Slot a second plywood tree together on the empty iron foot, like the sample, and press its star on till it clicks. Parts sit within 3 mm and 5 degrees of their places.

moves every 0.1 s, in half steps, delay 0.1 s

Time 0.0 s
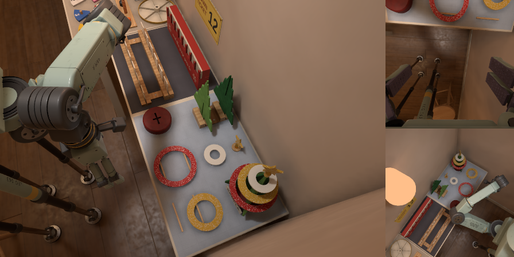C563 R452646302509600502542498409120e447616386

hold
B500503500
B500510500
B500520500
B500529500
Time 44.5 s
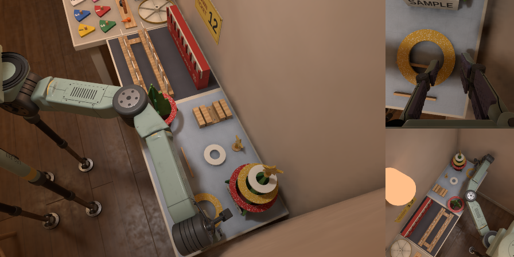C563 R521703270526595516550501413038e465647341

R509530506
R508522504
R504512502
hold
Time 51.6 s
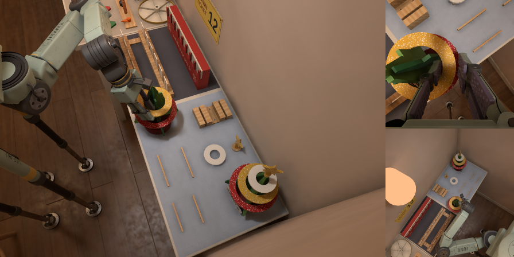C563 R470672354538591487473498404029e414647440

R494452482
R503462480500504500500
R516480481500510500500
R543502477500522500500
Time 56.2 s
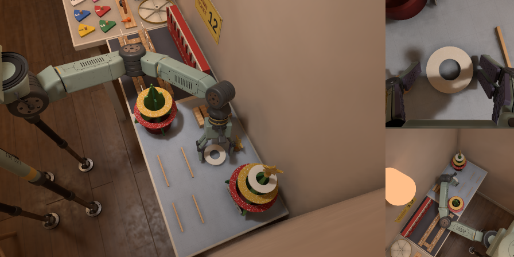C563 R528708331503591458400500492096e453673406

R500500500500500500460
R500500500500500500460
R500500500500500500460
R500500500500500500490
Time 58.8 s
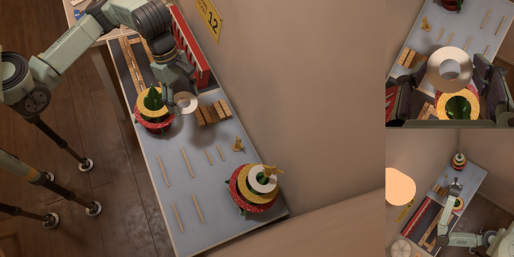C563 R495649353535590473438501422077e426640432

R412474553500466503500e427476535
R417492549500468503500e406466537
R433504538501474502500e415468529
R456506524501482502500
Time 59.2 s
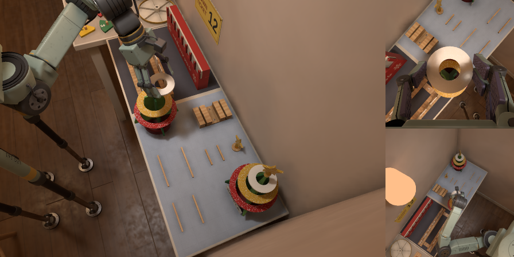C563 R478644363539590482458500409077e409634439

R479506512500492503500
hold
hold
hold
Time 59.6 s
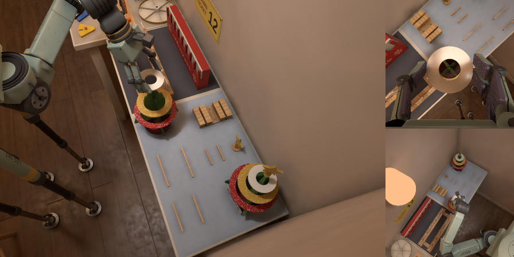C563 R474645365539591484463500407077e406634440

R500524500
R500550500
R500566500
R500562500
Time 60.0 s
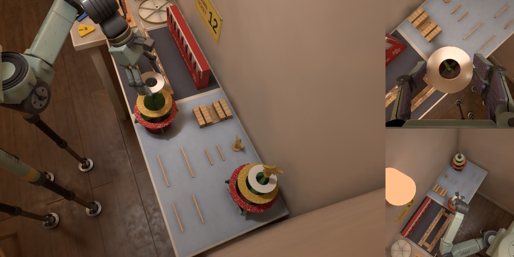C563 R474650365539591484463500407077e406637441

R500552500
R500536500
R500528500
R500524500
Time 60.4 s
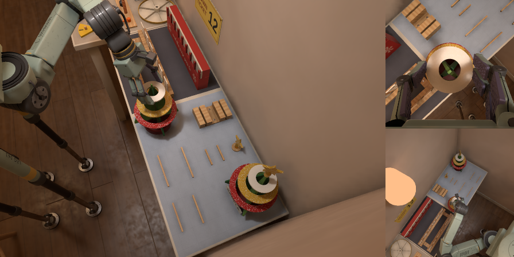C563 R474661365539591484463500407077e404643444

R500514500
hold
hold
R500502500500498500516
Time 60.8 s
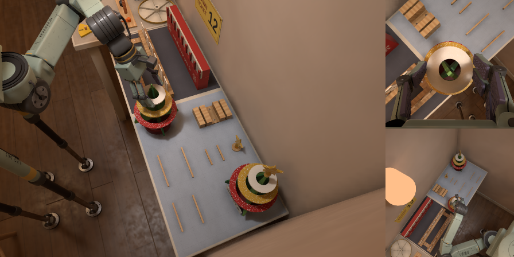C563 R474664365539591484463500407077e404644444

hold
R500500500
hold
hold
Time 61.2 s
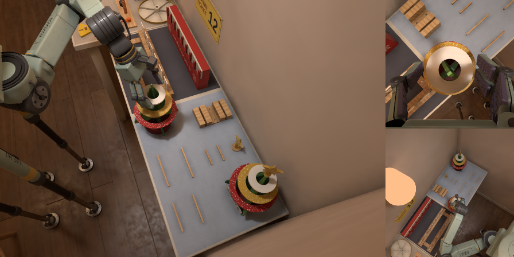C563 R474664365539591485464500407094e404644444

hold
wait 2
R500480500
R501462502
R509458499500504500500
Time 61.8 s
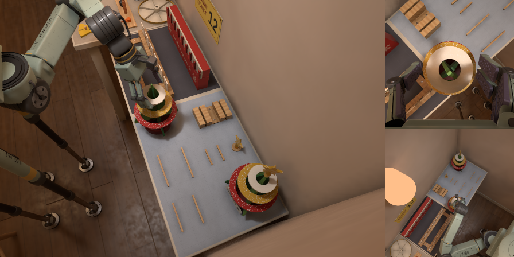C563 R474661365540591485464500407094e404642443

R523472494500508500500
R551484488500516500500
R577492484499524498500
R599498481499530498500
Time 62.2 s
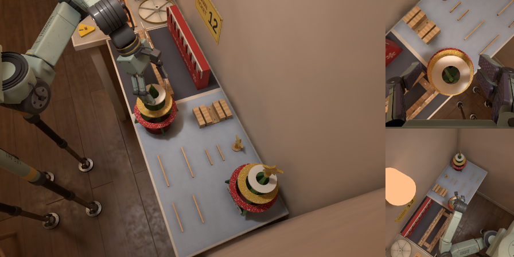C563 R481656364538591481457500410093e412641440

R608502479499532498500e582520464
R609510477500532497500
R609516477499532496500
R607526478499532496500
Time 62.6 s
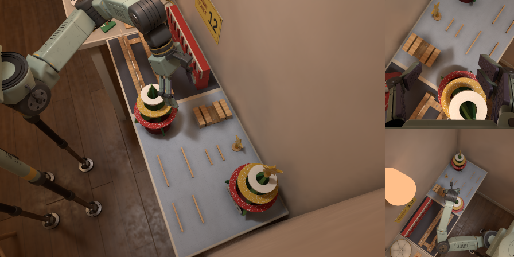C563 R503657360533590473437499422093e428644432

R604536480498534497500
R597554478497534495500
R590566478495530493500
R585574478495530493500
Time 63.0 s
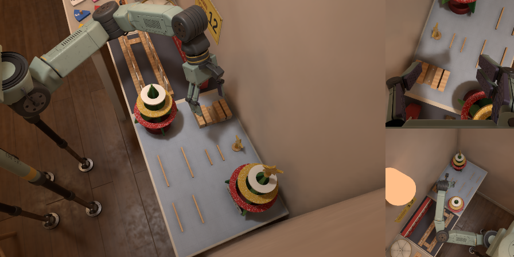C563 R523665355527589464421499439094e441651423

R583572478495530493500
R575568478497528495500
R567562480497524495500
R551546486498518497500
